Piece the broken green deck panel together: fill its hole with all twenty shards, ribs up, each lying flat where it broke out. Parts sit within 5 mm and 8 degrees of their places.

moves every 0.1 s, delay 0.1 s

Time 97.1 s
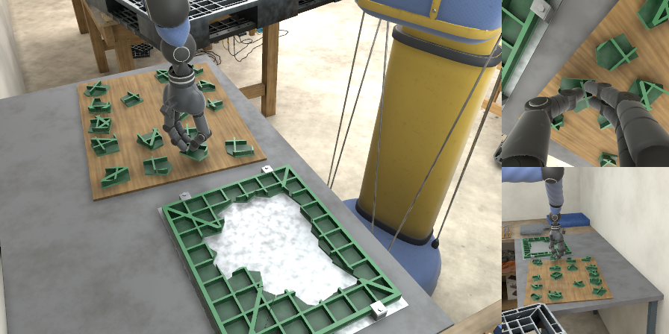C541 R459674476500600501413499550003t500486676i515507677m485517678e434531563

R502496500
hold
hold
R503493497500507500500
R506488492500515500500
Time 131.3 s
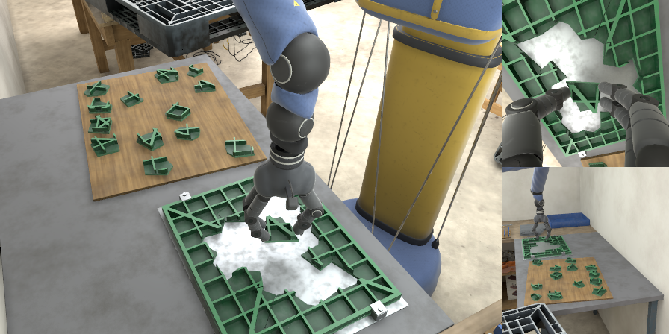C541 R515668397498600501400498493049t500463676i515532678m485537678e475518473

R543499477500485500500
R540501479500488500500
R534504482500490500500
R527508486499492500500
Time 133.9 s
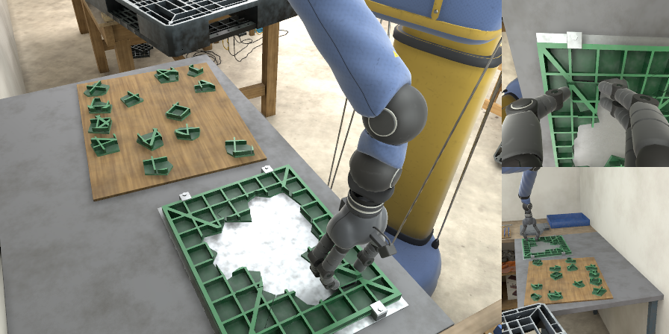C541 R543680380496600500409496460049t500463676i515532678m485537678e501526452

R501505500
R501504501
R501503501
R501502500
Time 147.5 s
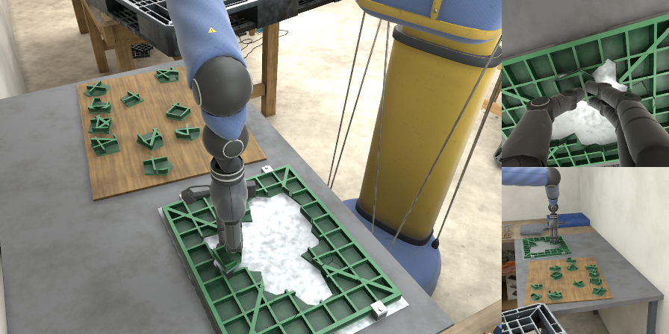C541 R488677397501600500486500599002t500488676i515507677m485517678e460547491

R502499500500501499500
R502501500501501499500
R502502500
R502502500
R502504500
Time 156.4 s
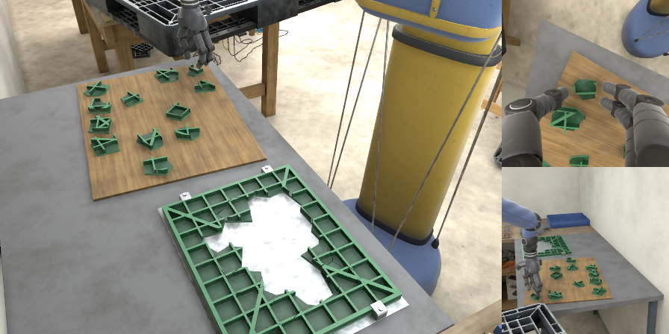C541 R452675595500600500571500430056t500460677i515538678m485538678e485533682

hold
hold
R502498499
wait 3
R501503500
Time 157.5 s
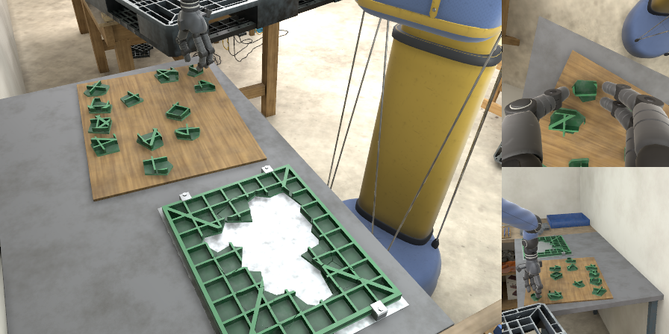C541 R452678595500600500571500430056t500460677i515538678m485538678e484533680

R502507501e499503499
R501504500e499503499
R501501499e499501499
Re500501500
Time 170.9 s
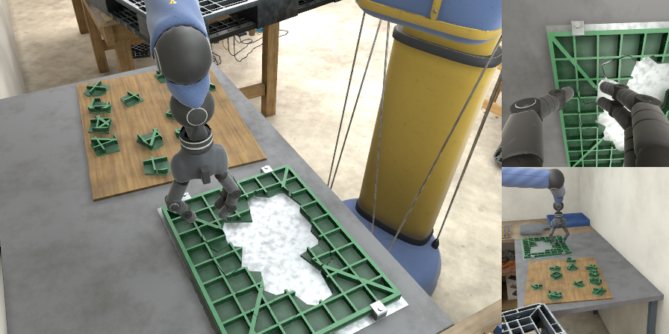C541 R473670414501600502594498534043t500468676i515534678m485533678e448547510

R472497543500504500500t500500501i500500501m500501500
R472498544500504500500t500503499i500499500m500498500
R471499544500504500500t500501500i500498500
R471499543501505500500t500503499e488496543
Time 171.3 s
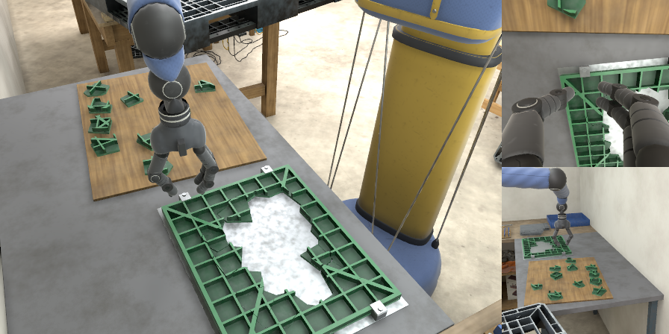C541 R460669432501600501596498529039t500470677i515532678m485531678e440545530

R471499544501505500500t500505499i500496499m500496499e490497541
R472498543500505500500t500499500i500499500m500500501e491497544
R471499545500506500500
R471499545500506500500m500501501
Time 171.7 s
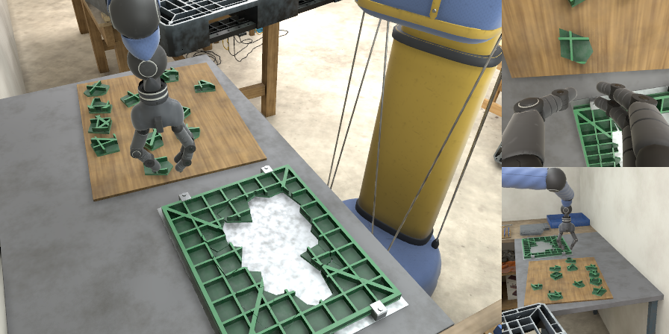C541 R447669452502600501598498522032t500473676i515528677m485527677e435543550

R471498543500506500500
R471499544501506501500
R471499544501506501500e500497540
R472499543500506500500e501497540
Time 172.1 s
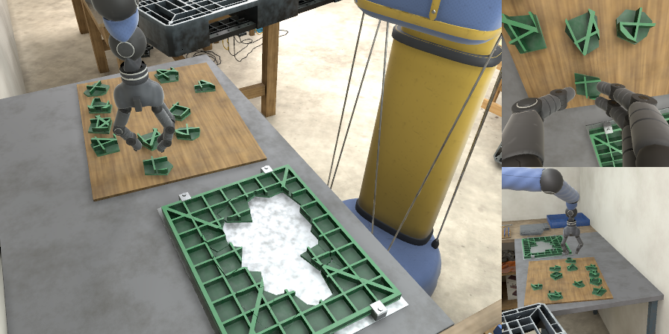C541 R434669472501600501599499512036t500470676i515529678m485529678e433543571

R471498543500506500500e502498539
R471499545500506501500e503499539
R470497544500506501500e504498536
R472498544500506500500e505499534
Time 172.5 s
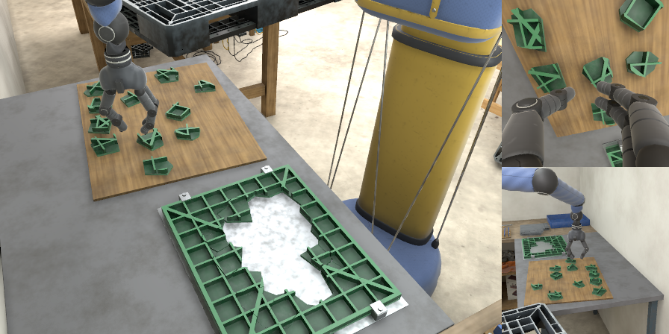C541 R420669492501600500600499503036t500470676i515529678m485529678e434541590

R471498544500506501500
R471499543501506501500
R471499543501505501500
R471498544500505501500
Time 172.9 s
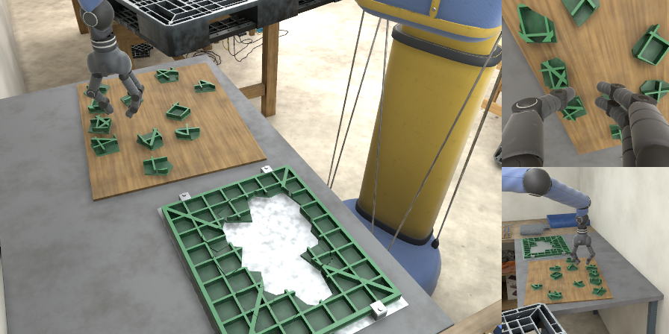C541 R407669511501600500600499494036t500470676i515529678m485529678e437540605

R472498544500505500500e507498525
R472498544500505500500e506497521
R471498543500505501500
R472497542500505501500
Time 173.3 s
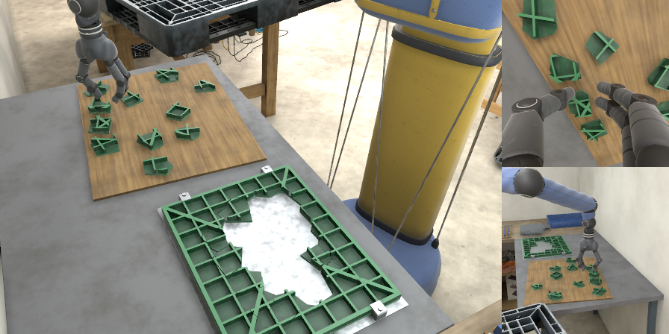C541 R393669531501600500599499486036t500470676i515529678m485529678e441539618

R472498543500504501500
R473498540500504501500
R476499536501503501500
R480501532501503501500e501500503
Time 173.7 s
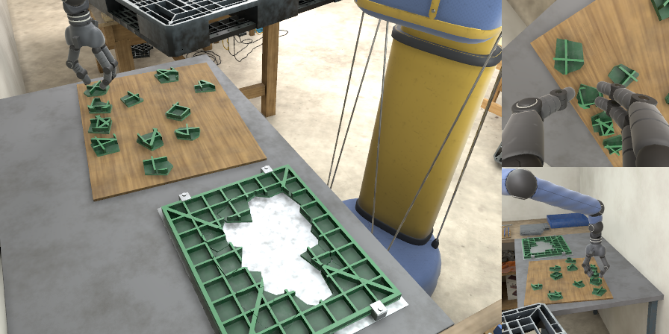C541 R380669550501600499598499479036t500470676i515529678m485529678e444539627

R483503526
R487504520500501501500
R494507513
R498508507
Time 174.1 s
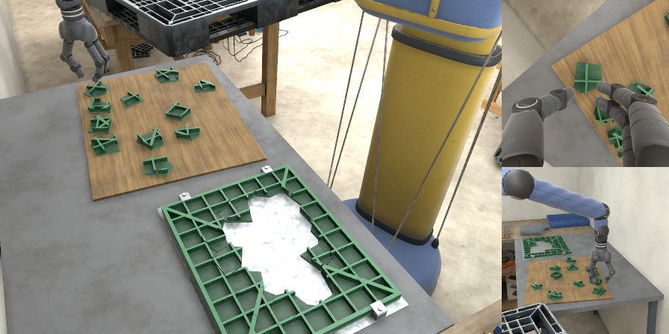C541 R372671562500600500597500476036t500470676i515529678m485529678e445539629

R500506502
R501503500
hold
R502500500
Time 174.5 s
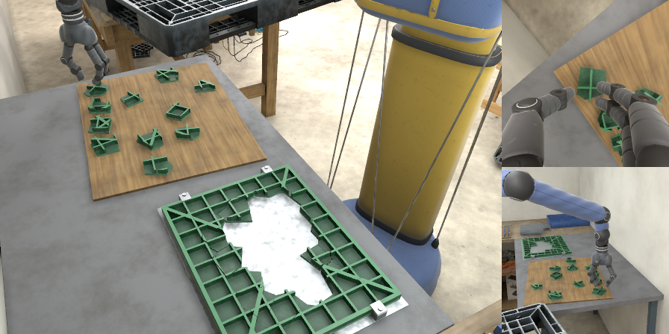C541 R371674564500600500597500476036t500470676i515529678m485529678e445540629

R502499500500501500500
hold
R501498500
hold
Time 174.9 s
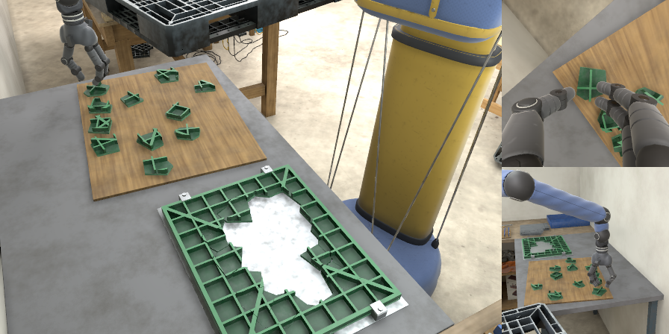C541 R371675564500600500597500476036t500470676i515529678m485529678e445541629

hold
R501502501
R501507502
R501509501
R501509500
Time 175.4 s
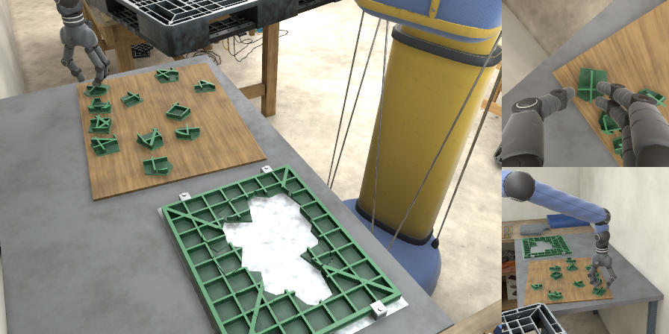C541 R371677564500600500597500476036t500470676i515529678m485529678e445541628

R502508500
R502506501
R502503501
R501501500
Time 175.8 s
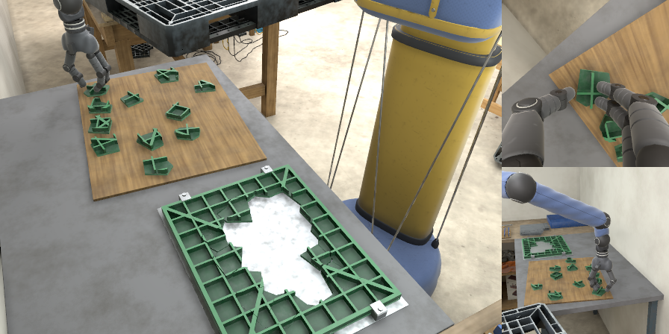C541 R371681564500600500597500476036t500470676i515529678m485529678e444543627

R501499500
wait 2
Rt500504501i500496501m500495500
R501500500
Rt500504500i500495500m500495500
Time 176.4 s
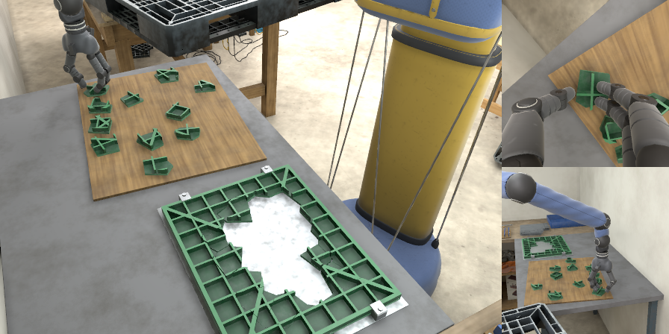C541 R371682564500600500597500476035t500471676i515528678m485528678e444543626

Rt500500499i500494500m500495500
Ri500494500m500495500
Ri500495500m500499500
Ri500495500
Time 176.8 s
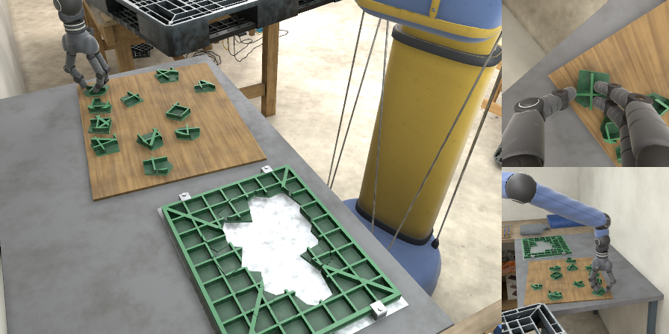C541 R371682564501600500597499476029t500472676i515523678m485523678e444543626

Rt500500501i500495500
Rt500501500i500499500m500499500
Rt500505499i500498499m500496499
Rt500509497i500496498m500493498
Rt500510497i500494498m500492498
R502498500
R502496500t500510497
R502493500i500494498
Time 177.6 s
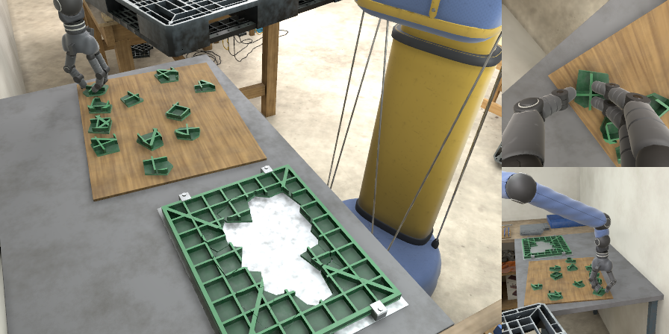C541 R371682565500600500597500476026t500472676i515520678m485521678e444543626

R502489500
R502487500
R502485500
R501485500
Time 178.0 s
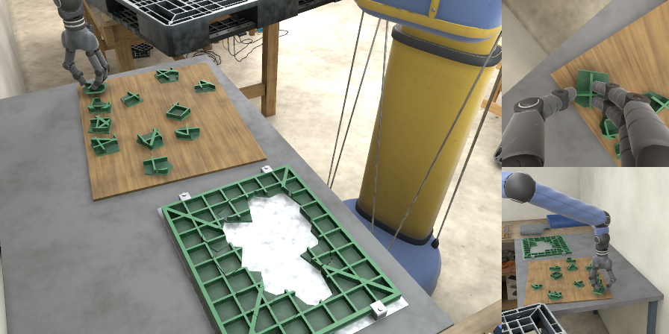C541 R371678565500600500597500476025t500473676i515520678m485521678e445542628

R501487499
R501491499
R502495500
hold
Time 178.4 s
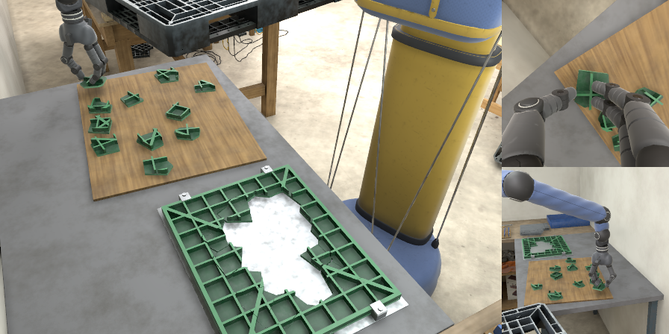C541 R371674564500600500597500476025t500473676i515520678m485521678e445541629

hold
hold
R505491496500501500500
R509485491e497495496
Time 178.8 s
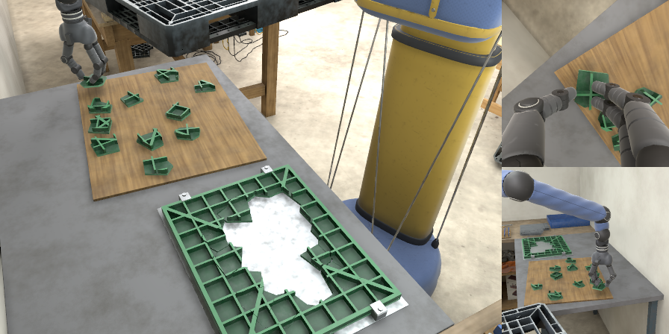C541 R371673564500600500597500475025t500473676i515520678m485521678e445541629

R517486481500502500500
R526489471500503500500
R533494463500503500500
R537497458500504500500
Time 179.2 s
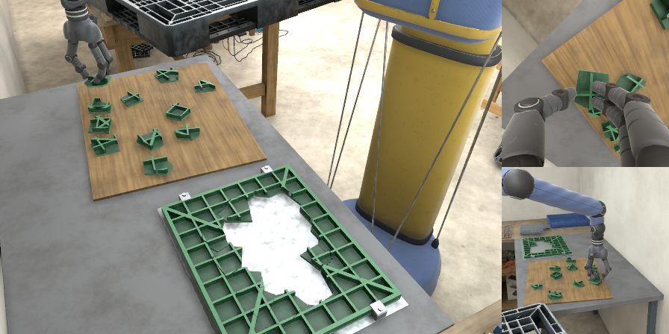C541 R379668554500600500596500472025t500473676i515520678m485521678e445539629

R539498455500505500500e492503481
R540498454500505499500e491501477
R540498454500505499500e492502477
R540499455500506499500e491505474
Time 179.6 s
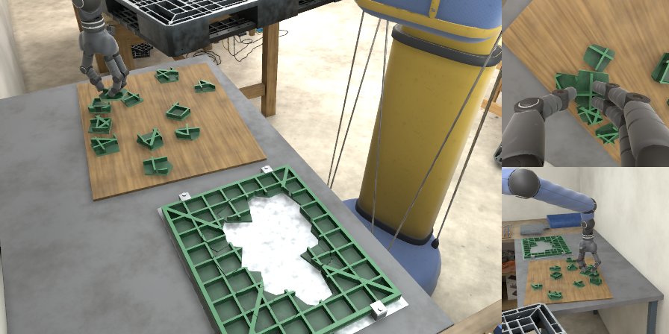C541 R396668534500600500594501465025t500473676i515520678m485521678e443539623

R540499455500507499500e491505472
R539498456499507499500e492505473
R540497454499506499500e492504470
R540498454500506499500e492507466
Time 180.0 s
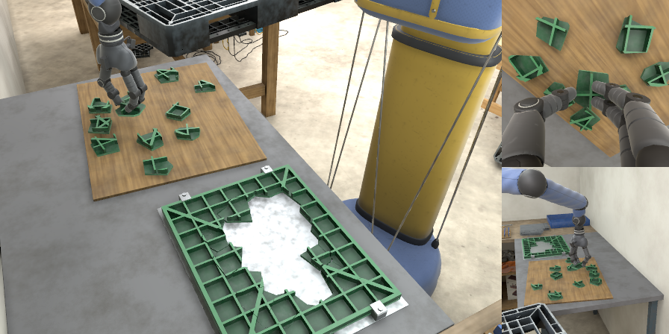C541 R413668514500600500589500455025t500473676i515520678m485521678e439541611

R540499454500507500500e492506462
R539499456500508500500
R540498455499508499500
R540498455499508499500
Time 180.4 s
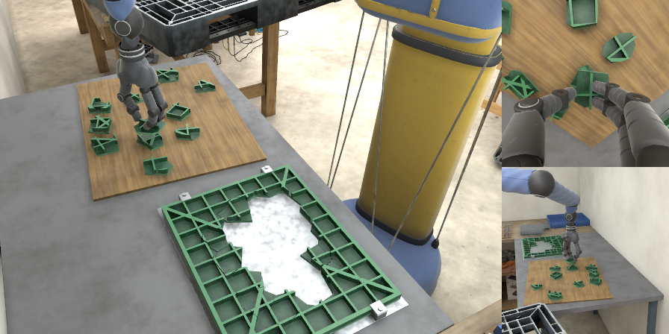C541 R430668493500600500584500445025t500473676i515520678m485521678e435543595

R540498455500507499500e497507456
R540498454500507500500e498505453
R540498454499508500500e500507453
R540498455499508499500e502509454
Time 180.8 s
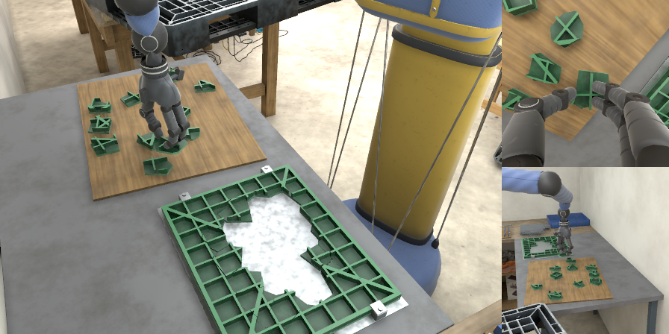C541 R447669473500600500577500436025t500473676i515520678m485521678e434545575

R539497455499508499500e504507452
R539499455500508500500e505494447
R540499455500507500500e508494444
R540497455499507500500e510502451
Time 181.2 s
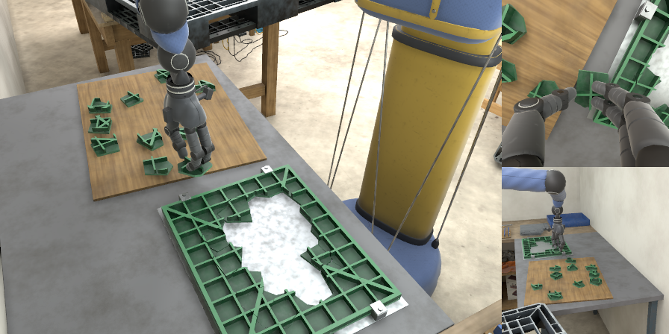C541 R464669452501600500568499427025t500473676i515520678m485521678e435546552

R540498455499507500500e513506450
R540499456499507500500e515506450
R540499455499507499500e518493445
R539498456500507499500e520492447
